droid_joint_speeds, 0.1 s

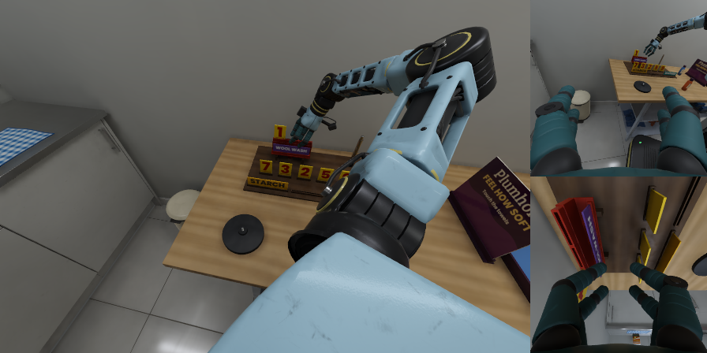R joints 18 117 -55 83 -31 50 19, 358 -627 985, 37 15 -92, -41 91 -2, 30, tips 19 -23 131, 19 23 131, -19 23 131, -19 -23 131. L joints 10 54 10 100 -53 83 -143, 454 261 1114, 19 -95 -26, -95 -24 18, 112, tips 19 66 131, 19 -66 131, -19 -66 131, -19 66 131. Torso joints 726. Base. Head -54 47. Camera 99 -65 1426, 40 -55 -73, -81 -59 0

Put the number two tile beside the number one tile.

[0.16, 0.32, -0.52, 0.58, 0.05, -0.32, -0.19, 0.73, 0.000, 0.000, 0.000, 0.000, 0.000, 0.000, 0.000, 0.000, 0.000, 0.000, 0.000, 0.000, 0.02, 0.00, -0.02, -0.01, 0.00, 0.00, 0.00, 0.00, 0.000, 0.000, 0.000, 0.000, 0.000, 0.000, 0.000, 0.000, 0.000, 0.000, 0.000, 0.000, 0.000, 0.000, 0.000, 0.00, 0.00, 0.00]
